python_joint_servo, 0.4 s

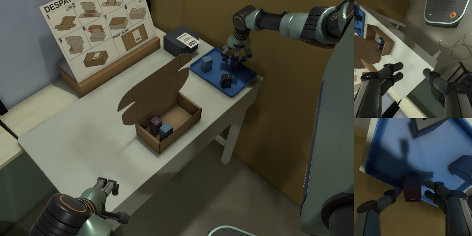R joints 4 48 49 45 -60 -40, 353 -684 55, 4 -17 -99, 98 21 0, 47, tips 0 -33 145, 12 31 147, -12 31 146. L joints 10 0 105 31 -107 -70, 475 123 230, 8 -48 -87, -13 86 -49, 40, tips 0 29 145, 12 -28 146, -12 -28 146. Torso joints 831. Base. Camera 238 318 926, 20 -57 -80, -93 -37 3
right.servo_j([0.065, 0.833, 0.858, 0.790, -1.051, -0.706])
right.gripper.move(0.047)
right.move_thumb(0.000, -0.033, 0.145)
right.move_index(0.012, 0.031, 0.147)
right.move_middle(-0.012, 0.031, 0.146)
left.servo_j([0.176, 0.001, 1.828, 0.533, -1.869, -1.229])
left.gripper.move(0.040)
left.move_thumb(0.000, 0.029, 0.145)
left.move_index(0.012, -0.028, 0.146)
left.move_middle(-0.012, -0.028, 0.146)
torso.move(0.831)
base.move(0.000, 0.000, 0.000)

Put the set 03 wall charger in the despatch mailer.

right.servo_j([0.063, 0.833, 0.860, 0.789, -1.051, -0.703])
right.gripper.move(0.024)
right.move_thumb(0.000, -0.022, 0.145)
right.move_index(0.012, 0.019, 0.147)
right.move_middle(-0.012, 0.020, 0.146)
left.gripper.move(0.039)
left.move_index(0.012, -0.027, 0.146)
left.move_middle(-0.012, -0.027, 0.146)
